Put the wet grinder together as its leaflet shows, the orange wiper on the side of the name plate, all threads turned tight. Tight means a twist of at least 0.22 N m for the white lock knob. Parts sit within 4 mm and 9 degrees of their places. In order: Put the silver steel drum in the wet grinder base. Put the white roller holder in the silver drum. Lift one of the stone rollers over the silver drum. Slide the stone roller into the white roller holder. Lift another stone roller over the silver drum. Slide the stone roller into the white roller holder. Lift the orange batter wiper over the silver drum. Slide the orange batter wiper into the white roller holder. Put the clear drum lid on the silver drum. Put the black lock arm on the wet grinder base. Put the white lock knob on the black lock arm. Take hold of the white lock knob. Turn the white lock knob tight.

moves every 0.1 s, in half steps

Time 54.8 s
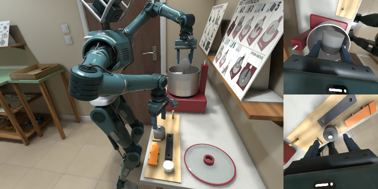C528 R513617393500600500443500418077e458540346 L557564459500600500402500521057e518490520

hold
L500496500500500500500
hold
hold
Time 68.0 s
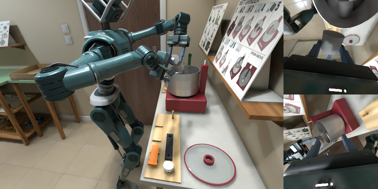C528 R529566418554558561453581465065e437540347 L541556453476590464583499444057e536522541

R460604404481542547500 L530490613513488495500
R458604403481542547496e457504513 L546496609527476491500
R458604403480542546500e472498507 L565506597543460483500
R457604401480542546496e485492505 L571512579548454480500
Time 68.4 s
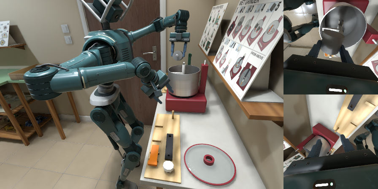C528 R521588398546582536420555476057e427540349 L552557475491598482593502464057e533517554

R455602402481544547500e498490501 L565518559544458480500
R454600404480544546500 L552524537533470486500e497476472
R452598405480542546500 L533530512
R451594408481540543500 L514524497505496497500
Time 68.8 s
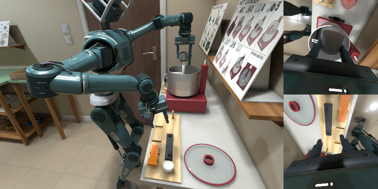C528 R511609377523597513403523500056e428537349 L561563481500600499598500481057e532512550

R455588415482538540500 L504512496
R462570429484532535500
R472550449488522526500
R485530470494514514500
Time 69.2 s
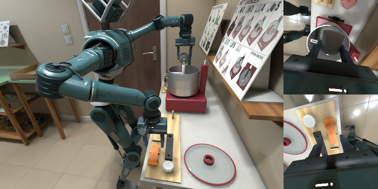C528 R504623363502600501402501519056e436538347 L562563480500600500598500481057e532513549

R494512487496506506500 L498498501
hold
hold
hold
R500500500 L502508499502506499500
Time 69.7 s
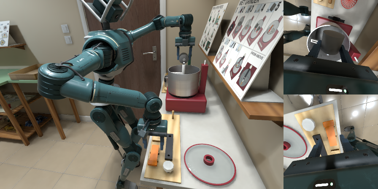C528 R504623363500600500402500521056e437538347 L562564480500600500598500481057e532513549

L504524498502512499500
L503548496500512500500
L503566496499508498500
L502580499
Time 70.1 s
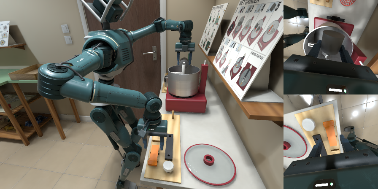C528 R504623363500600500402500521056e437538347 L563573480501600500596499474057e534518549

L498582501500502500500
L498572501
L498556501
L499542498
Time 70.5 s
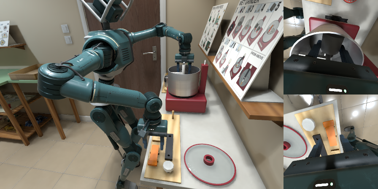C528 R504623363500600500402500521056e437538347 L563589480501600500596499473057e536526549

L498528496
L498514496
hold
hold
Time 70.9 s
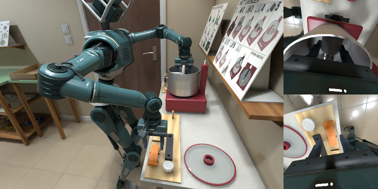C528 R504623363500600500402500521056e437538347 L562594479501600500596499473057e536528548

hold
hold
hold
L500496500
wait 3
L498500501
L498504501
L498508501500498500500
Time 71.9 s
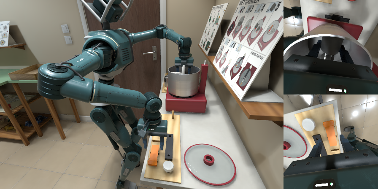C528 R504623363500600500402500521056e437538347 L562594479501600500596499473057e536528548

L500510500
L500510500
L498508501500498500500
L498508501
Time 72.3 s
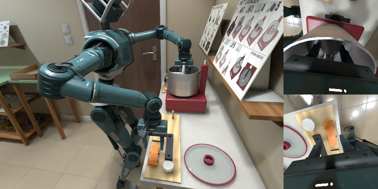C528 R504623363500600500402500521056e437538347 L562596479501600499597499474057e536529548

L498510501
L498510501500498500500
L496510502500494500500
L496508502500494500500
